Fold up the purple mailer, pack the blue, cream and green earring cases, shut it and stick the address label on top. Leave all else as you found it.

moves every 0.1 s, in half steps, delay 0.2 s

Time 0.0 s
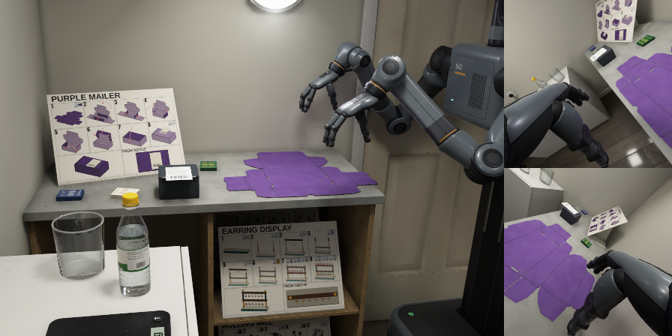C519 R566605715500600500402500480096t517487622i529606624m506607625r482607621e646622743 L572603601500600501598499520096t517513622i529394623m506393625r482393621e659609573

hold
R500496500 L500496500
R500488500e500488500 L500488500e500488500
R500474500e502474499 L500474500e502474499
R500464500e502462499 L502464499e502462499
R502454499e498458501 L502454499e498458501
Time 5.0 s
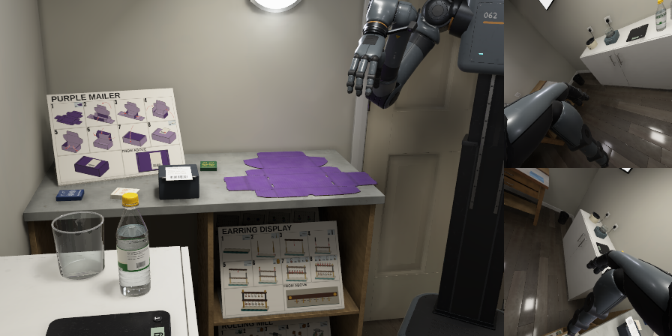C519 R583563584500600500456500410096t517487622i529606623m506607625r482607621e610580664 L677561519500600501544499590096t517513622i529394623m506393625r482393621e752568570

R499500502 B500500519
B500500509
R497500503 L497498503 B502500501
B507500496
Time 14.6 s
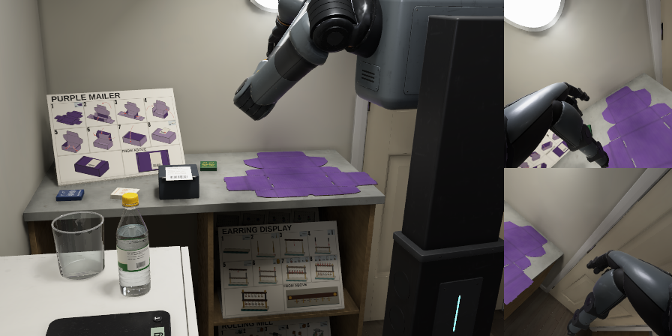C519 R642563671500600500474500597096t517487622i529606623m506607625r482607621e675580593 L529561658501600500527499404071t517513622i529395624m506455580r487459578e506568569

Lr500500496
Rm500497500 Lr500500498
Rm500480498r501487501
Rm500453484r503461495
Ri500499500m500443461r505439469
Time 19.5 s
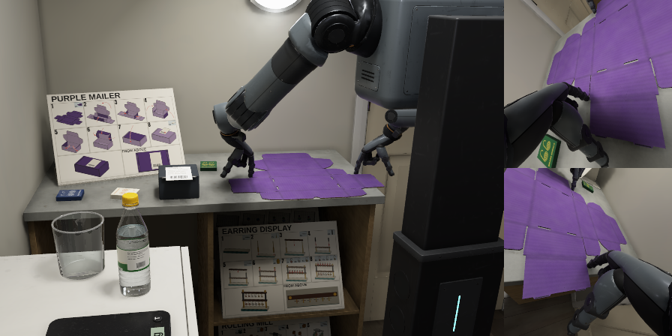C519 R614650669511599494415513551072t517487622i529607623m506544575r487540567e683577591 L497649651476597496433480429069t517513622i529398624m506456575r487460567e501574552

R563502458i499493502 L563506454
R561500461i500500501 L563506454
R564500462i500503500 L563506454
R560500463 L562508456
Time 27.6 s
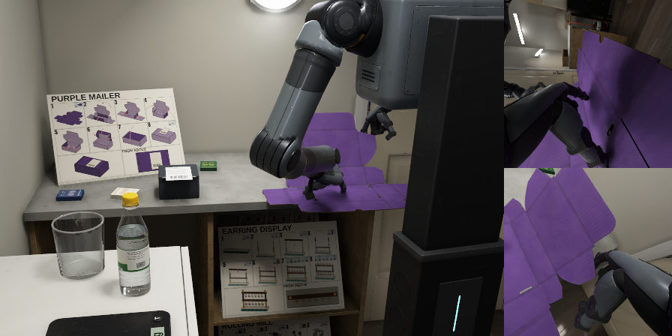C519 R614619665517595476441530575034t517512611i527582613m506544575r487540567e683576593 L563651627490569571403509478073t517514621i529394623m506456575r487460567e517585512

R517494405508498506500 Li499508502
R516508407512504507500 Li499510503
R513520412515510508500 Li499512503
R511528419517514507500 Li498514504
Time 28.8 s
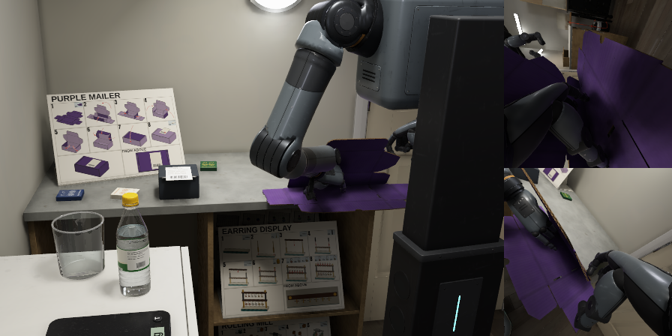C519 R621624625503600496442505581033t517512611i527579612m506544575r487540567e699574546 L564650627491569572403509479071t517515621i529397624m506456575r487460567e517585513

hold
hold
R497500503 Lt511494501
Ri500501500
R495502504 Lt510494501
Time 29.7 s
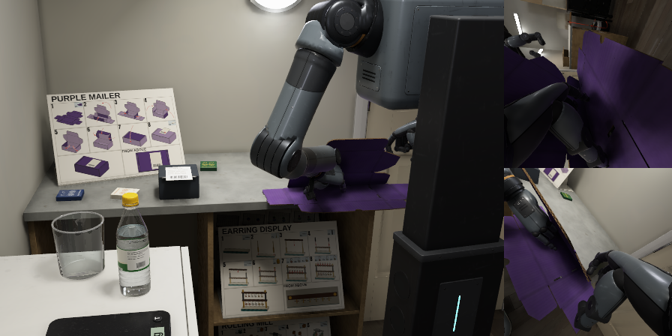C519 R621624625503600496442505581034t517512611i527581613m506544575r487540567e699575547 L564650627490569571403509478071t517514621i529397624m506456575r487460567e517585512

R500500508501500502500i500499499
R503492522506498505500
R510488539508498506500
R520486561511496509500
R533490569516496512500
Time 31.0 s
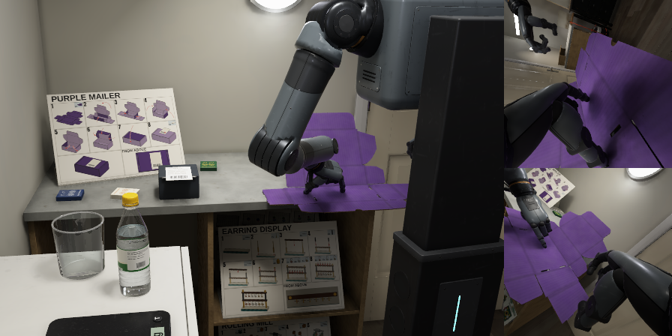C519 R637628620483596520439474575033t517512611i527580613m506544575r487540567e706558524 L563650628493584554403507476070t517514621i529397625m506456575r487460567e515586519

R462532436508496506500 L492526507460498493500e491498555
R442528446506498507500 L492526507460498493500t509495501e495498554
R427530453506498507500 L491526505462498493500
R418534462509498508500 L491526505462498493500
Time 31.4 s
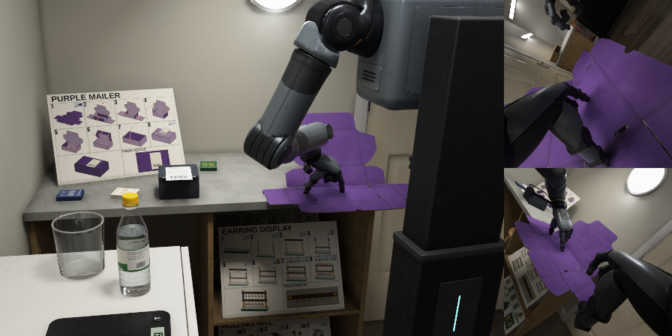C519 R629635605478594526439466571033t517512611i527580613m506544575r487540567e696557511 L563651629497595530403505475070t518514621i529397625m506456575r487460567e513585531

R415544473510498512500 L491526505462496493500t507495501
R413550482512500511500 L491526505462496493500
R416550490512502511500 L493526504462496493500t506496501
R422546496509502510500 L492526502465496494500t505496501
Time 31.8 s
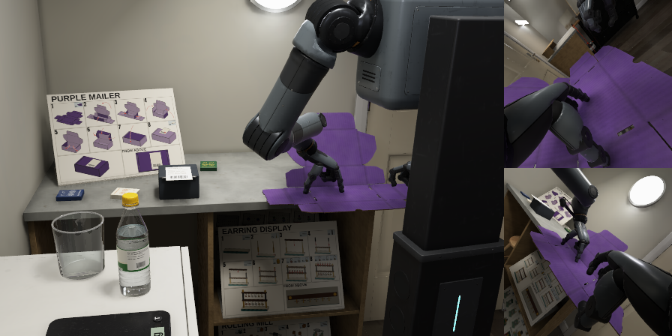C519 R611644598471590534441455567033t517512611i527580613m506544575r487540567e680564505 L563651630501600504403502475070t519513621i529398625m506456575r487460567e513584544

R437542504507500508500 L492526500467496495500t504495501
R455536509506500505500 L492526500474496495500t503495501
R471528513
R483520513501500502500 Lt502495501
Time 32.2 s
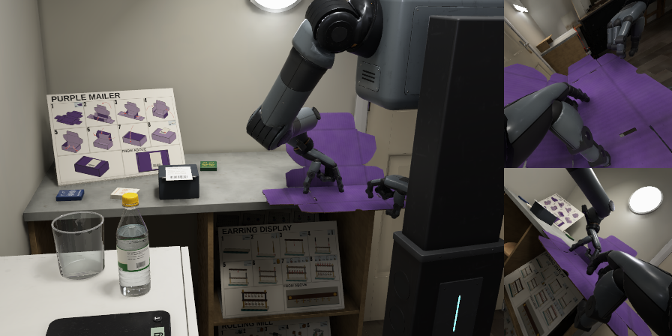C519 R597652598466585540444448564033t517512611i527580613m506544575r487540567e667572507 L563652631505598482403500475070t520513621i529398625m506456575r487460567e515581555

R492510509 Lt501495501
Lt500495501
hold
Lt499495501
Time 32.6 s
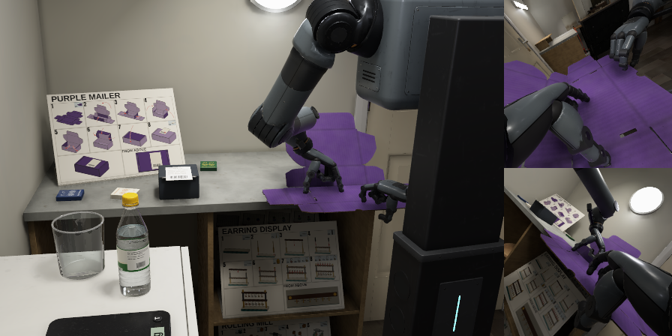C519 R594655600465585540445447564033t517512611i527580613m506544575r487540567e665574509 L563652631505598481403500474070t520513621i529398625m506456575r487460567e515581556

Lt499495501
Lt499495501
R498500507 Lt498495501
R498500513
R492500521 L492522494t498494501
R486502529 Lt497494501
R482498530
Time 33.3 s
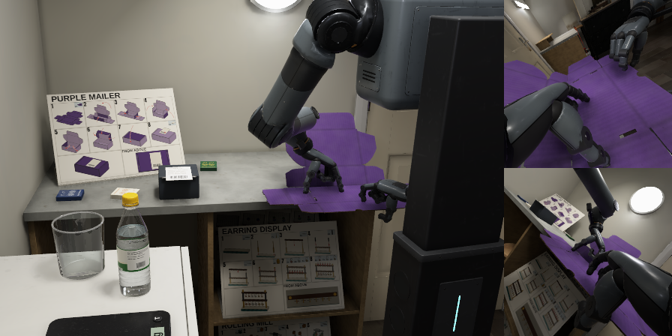C519 R594655601465585540445447564033t517512611i527580613m506544575r487540567e665575510 L563652631506598481404500474070t519513621i529398625m506456575r487460567e515581555

R484490524
R491476517499498498500 Lt497494501
R496460514497498497500
R500450521495500497500 Lt497494501
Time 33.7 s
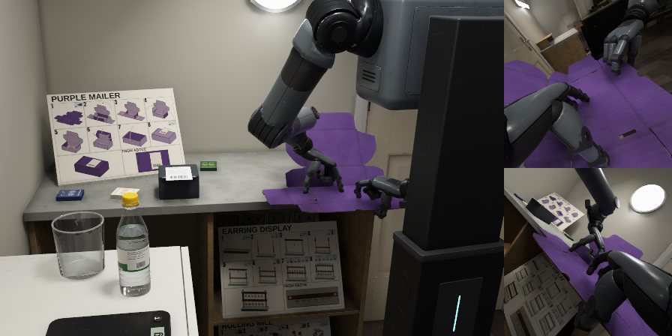C519 R591653606465585540445447564034t517512611i527580613m506544575r487540567e664577512 L563652631506598481404500473069t518513621i529398625m506456575r487460567e515581555

R503444537494498495500
R508450554491492490500t499502499 Lt496494501
R510466568486486488500t498503499
R510484574485482484500
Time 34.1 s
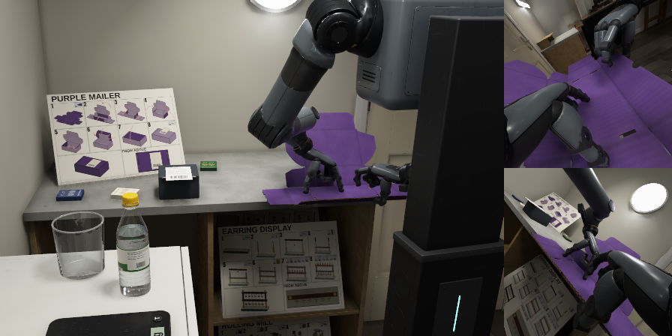C519 R592643611467587536442451565035t519510612i527580613m506544575r487540567e668577514 L563652631506598481404500472069t518513621i529398625m506456575r487460567e515581555

R505500574484478482500t497503499e563534625
R501514566484476482500t496502499e554524632 Lt495495501
R499526559486478481500
R497532547489482484500t495502500
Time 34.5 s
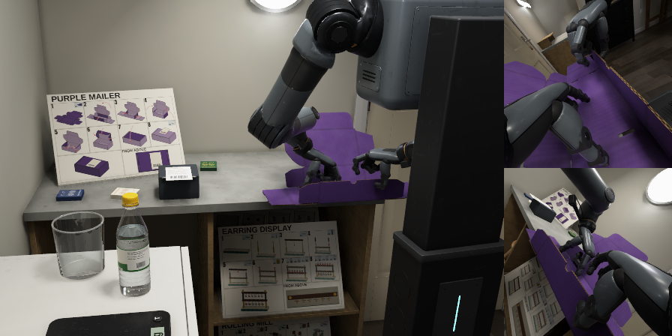C519 R594640625473594522428466561034t519512611i527580613m506544575r487540567e681584539 L563652631506598481404500472068t518512621i529399625m506456575r487460567e515581555

R499530532493486490500t496501500
R501520518t496501500
R504508507502502501500
R507494496506508507500t495500501 L493524496
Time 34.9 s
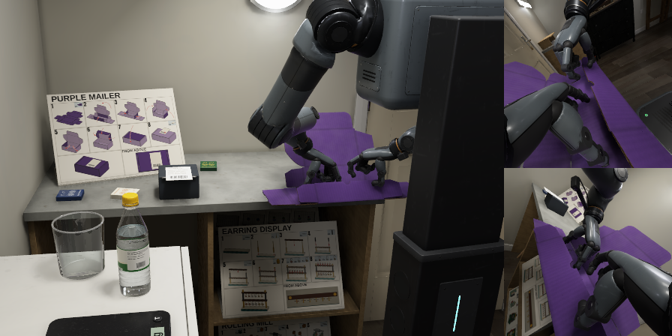C519 R593644631480597512419477554032t519513610i527580613m506544575r487540567e685585553 L563652631506598481404500472068t517512621i528400625m506456575r487460567e515581555

R511480482507510508500 Lt495495500
R516466464504510507500t497497503i500501501
R521456446501506502500
R533452448496500495500t499493508i500505506
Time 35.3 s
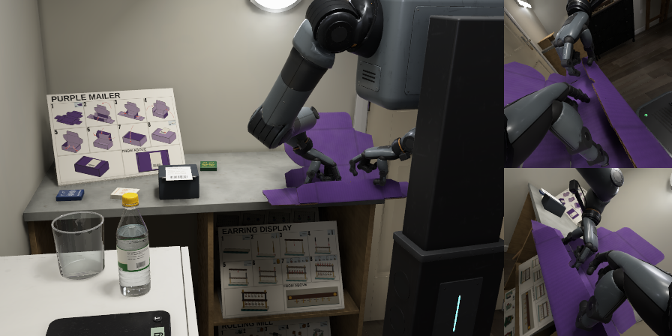C519 R595640628477596517424471558033t515513610i527580613m506544575r487540567e684583541 L563652631506598481404500472068t517512621i528400625m506456575r487460567e515581555

R552456472495498491500t500491510i500504509 Li499510502
R570466498495496489500t502495506i500504506
R582480515495494489500t503495505i500504506
R583492525495494491500t503499502i500505504
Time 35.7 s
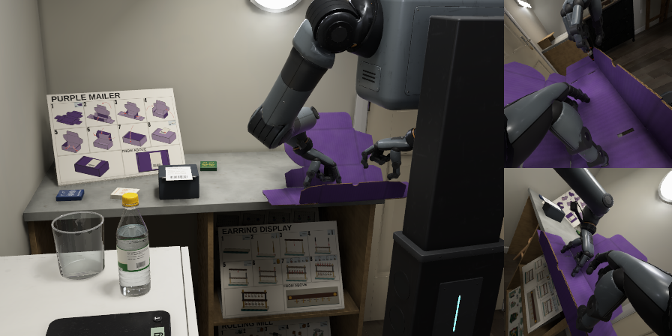C519 R605630618481597516423475559044t514504620i527586620m506544575r487540567e695575535 L563652631506598481404500472068t517512621i528400625m506456575r487460567e515581555

R579500535496494493500t502492502i501509503
R566502539498494494500t501498501i500503501
R551504537498496494500t500495501i500506500 Li499509502
R531504528499498496500t500491499i501508500
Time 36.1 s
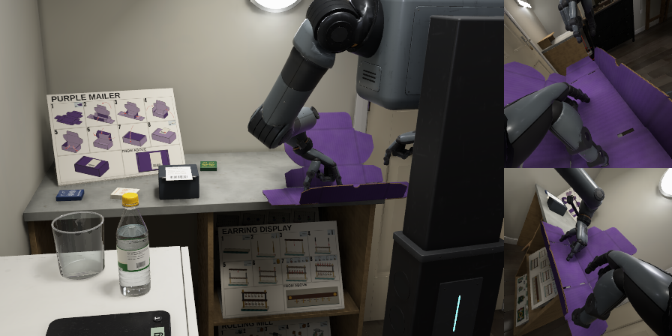C519 R623628623486598513419481556053t517499623i528594625m506544575r487540567e710562544 L563652631506598481404500472068t517512621i528400625m506456575r487460567e515581555

R511502516t500489498i501510499
R502502506i501507499
hold
hold
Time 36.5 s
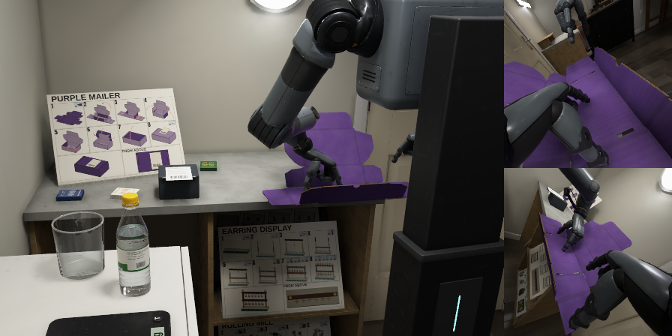C519 R629628627487598513418483555067t517490622i529603624m506544575r487540567e713559548 L563652631506598481404500472068t517512621i528400625m506456575r487460567e515581555

Rt500499500
R497502505
R503504518499500498500 L494522495504502501500i499508502
R513506538498498494500 L494522493511502503500t494495501
R519508563495496491500e507494565 L493522492520504504500i499508501
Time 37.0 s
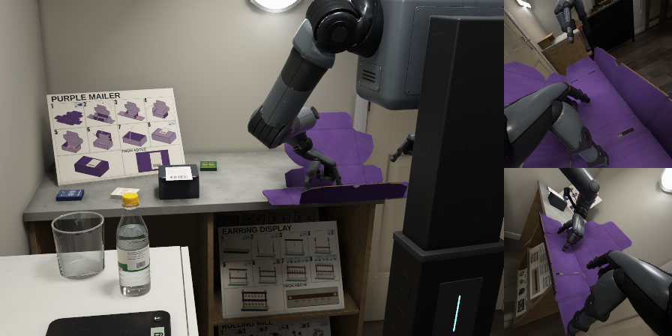C519 R629628628488598513418483555071t517487622i529605624m506544575r487540567e713559549 L563652631506598481404500472068t517512621i528400625m506456575r487460567e515582554

R522512585492494488500e503494587 L495520489525504505500i499507501
R515520598492494486500e492502598 L495520489527502506500
R505528601493496483500e476514599 L495520489529502506500
R491536597492498481500e457526594 L495518489526504505500t497495501
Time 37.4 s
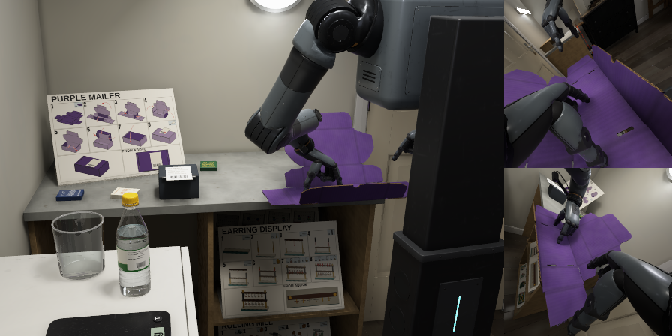C519 R634630642495599509415491553071t517487622i529605624m506544575r487540567e714558566 L563651630503600498404502472068t515512621i528400625m506456575r487460567e513584544

R478542592490500482500e441536589 L495518491520504504500t498495501i499508502
R458544567492500486500 L494520493511504503500t499496501
R437540534494500487500 L494520495i499509502
R450526492 L494520495501502502500t501496501
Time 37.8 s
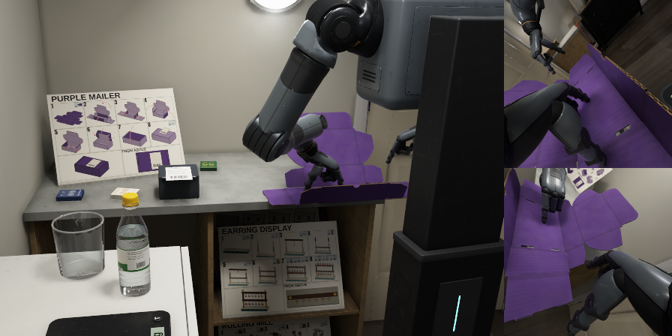C519 R632638662507600501415505552071t517487622i529605624m506544575r487540567e702565586 L563651629500599517404505473067t513511621i528400625m506456575r487460567e512585536

R478506456499500496500
R498496430501500502500 Lt502497501
R500496418502500506500 Lt503497501
R483498424505498509500
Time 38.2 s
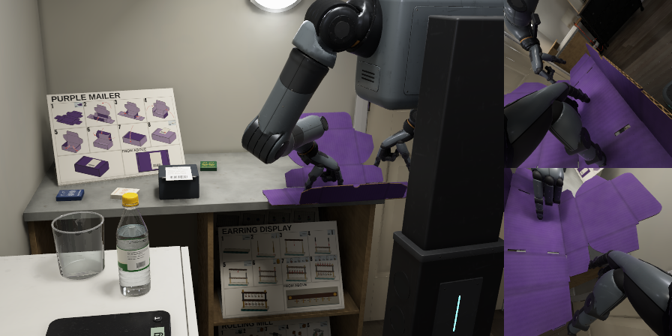C519 R624641658512599499415510552071t517487622i529605624m506544575r487540567e700569583 L563651629500598519404505473066t514511622i528400625m506456575r487460567e512585536

R460500435508498514500 Lt504497501
R441506455508498514500 Li499509502
R427512474505498511500 Lt505497501
R425524500502500506500
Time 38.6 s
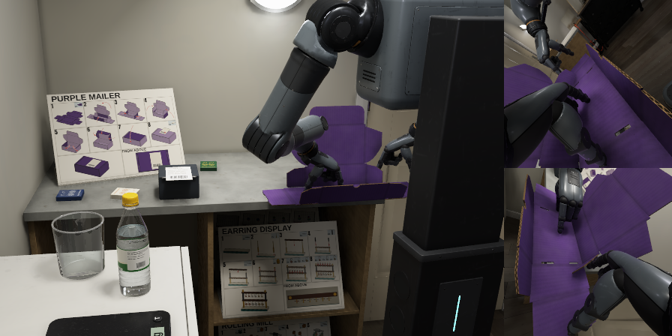C519 R619641642504600504414501552070t517487622i529605624m506544575r487540567e701572571 L563651629500598519404505474067t514512622i528401625m506456575r487460567e512585536

R430532523i500502499 Lt505497500
R463510524 Lt506497500i499508501
R507474508499500498500
R523468501499500498500i500502499 Lt506497501i499508501
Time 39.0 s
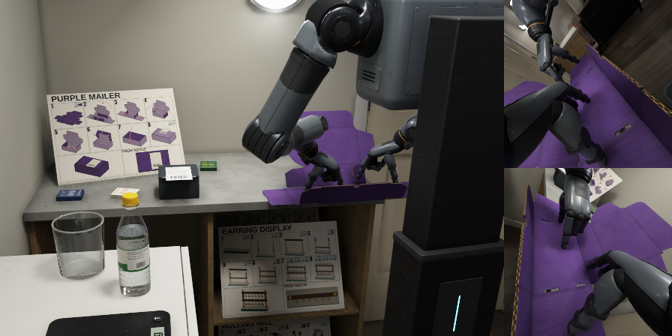C519 R603646643500600506414497551070t517487622i529604624m506544575r487540567e691579573 L563651629500598519404505474067t515512621i528401626m506456575r487460567e512584536

R513486500 L494520495t506497501
Li499509502
Lt506496501i499509502
Lt507497501i499510502
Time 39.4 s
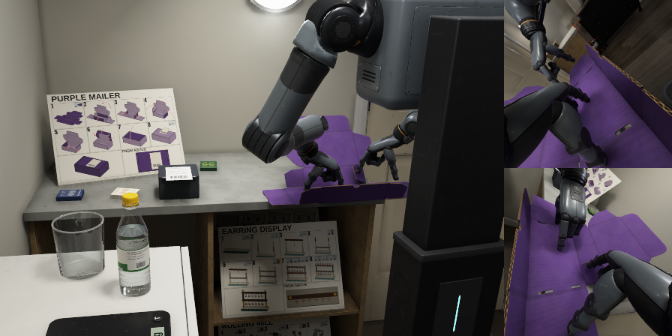C519 R607641643501600506414498551071t517487622i529606623m506544575r487540567e694577573 L563651629500598519404505474067t516512621i528400625m506456575r487460567e512584536

R501500502i500499500
R508488498i500497501
R517476495i499495501 Lt507497501
R519470488i500498501
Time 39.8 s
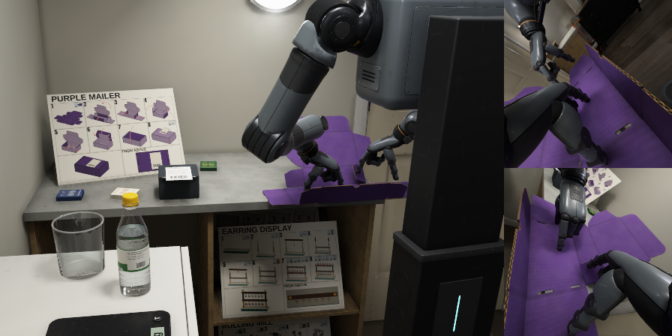C519 R607641643501600506414498551071t517487622i529605623m506544575r487540567e695576573 L563651630500598519403505475067t516512621i528400625m506456575r487460567e512584536

R515468479501500502500i500502500
R520460463501500504500
R530452447504500505500
R544468432504500507500i500501500
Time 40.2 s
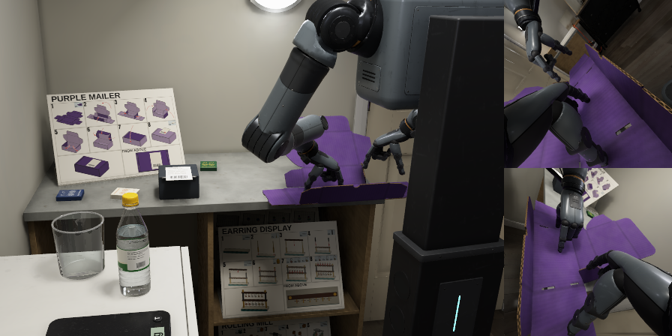C519 R611633639500600506414496551070t517487622i529604624m506544575r487540567e702572568 L563651630500598519403505475067t517512621i528400625m506456575r487460567e512584536

R556492423502498508500
R564506422502498506500 Lt507497501
R567514425504500505500
R565528430504500505500
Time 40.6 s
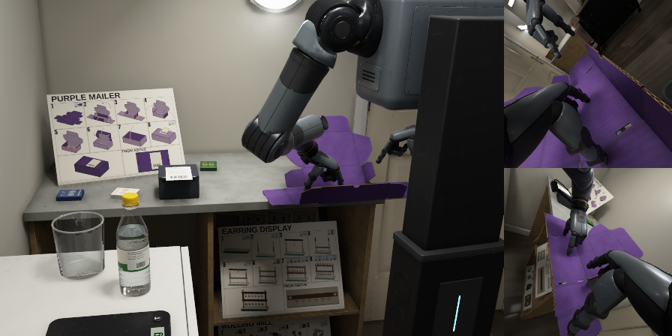C519 R621628623494599509414491550071t517487622i529606624m506544575r487540567e713559551 L563651630500598519403505475067t517512621i528400625m506456575r487460567e512584536

R558544437501500504500
R538564459501500502500
R511578488
R494558527
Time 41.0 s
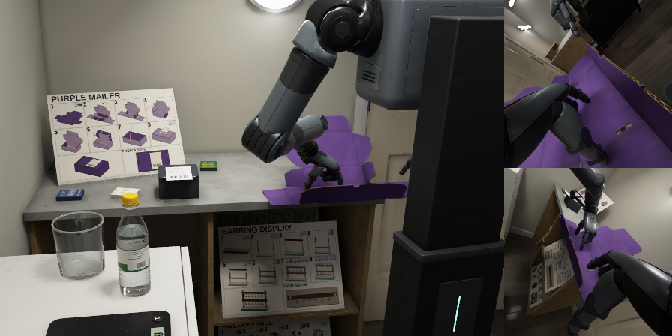C519 R635635608491599511415486550071t517487622i529606624m506544575r487540567e717549538 L563651630500598519403505475067t517512622i528401625m506456575r487460567e512584537

R484524557
R473506571497500497500
R461500572496500493500e477546557
R441494555492500486500e462560547
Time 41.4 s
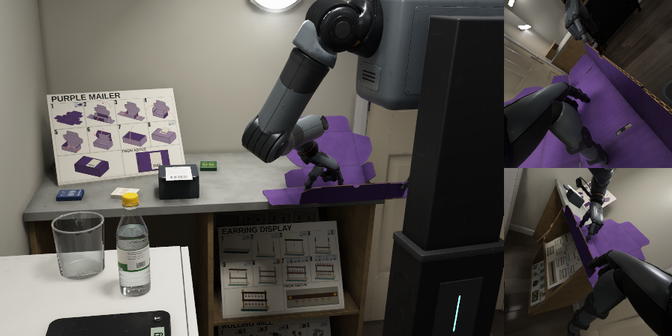C519 R633645615491599511414486550071t517487622i529605624m506544575r487540567e714558547 L563651630500598519403505475067t517512622i528401625m506456575r487460567e512584536

R426488533487502479500e449568545
R417488508486502475500i500502499
R418494485486502473500
R432504462487502477500i500503499
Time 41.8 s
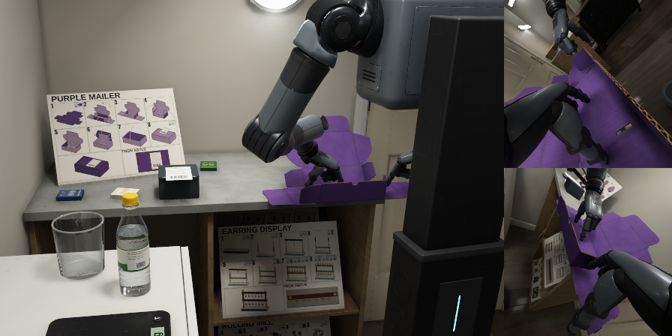C519 R621643625503600504414500551070t517487622i529604624m506544575r487540567e703572557 L563651630500598519403505475067t517512622i528401625m506456575r487460567e512584536

R454510451492502486500
R491492484499500498500i500505498
R524466524505498509500i500504499
R542446529510498518500
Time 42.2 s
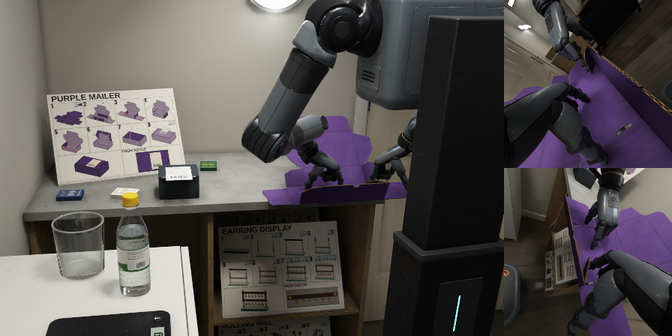C519 R609644616516599496416516552071t517487622i529605624m506544575r487540567e695579558 L563651630500598519403504475067t517512622i528401625m506456575r487460567e512584536

R545438511511498522500i500501500
R536448493510498520500i500499501
R521462485508500514500
R509480489504500507500
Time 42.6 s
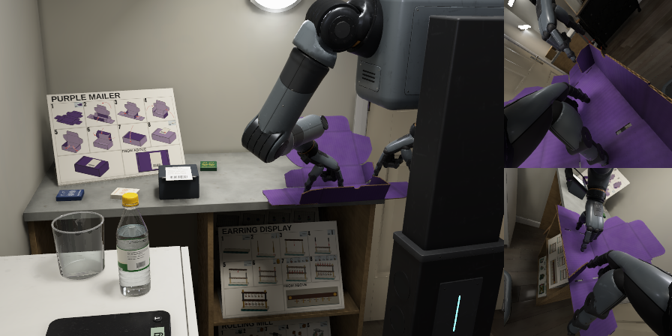C519 R617632621504600504414501551072t517487622i529608623m506544575r487540567e707567553 L563651630500598519403504475066t518511622i528401625m506456575r487460567e512584536

hold
R499502504500500500500
R499502504
hold
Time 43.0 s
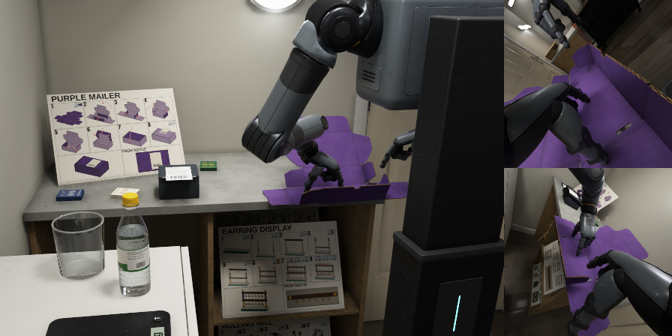C519 R619628618499600507414495551071t517487622i529606623m506544575r487540567e710564550 L563651630500598519403504475066t518511622i528401625m506456575r487460567e512584536

Lt505497501
hold
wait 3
Lt505497500
hold
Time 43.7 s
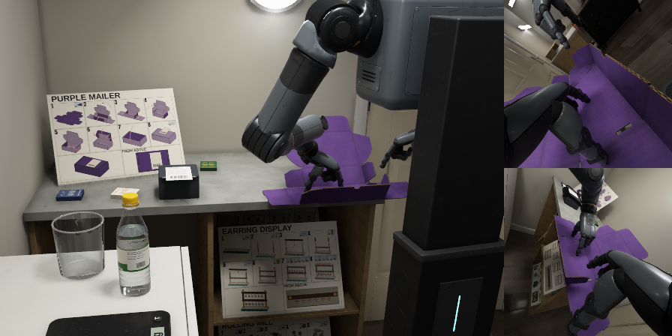C519 R619628619499600507414495551071t517487622i529606623m506544575r487540567e710565550 L563651630500598519403505475066t517511622i528401625m506456575r487460567e512584536

hold
hold
hold
Lt505497501
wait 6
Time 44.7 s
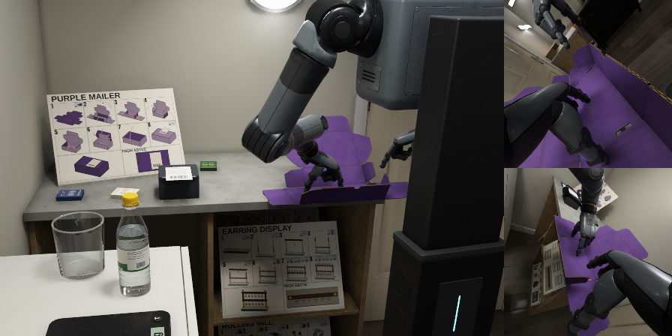C519 R619628619499600507414495551071t517487622i529606623m506544575r487540567e710565550 L563651630500598519403505475067t517512621i528401625m506456575r487460567e512584536

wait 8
Rm500501511r500499504
Rm500515534r500501524
Rm500537546r499528549
Rm500558537r496555550
Rm500544518r495564529 Lt504497501
Rm500526502
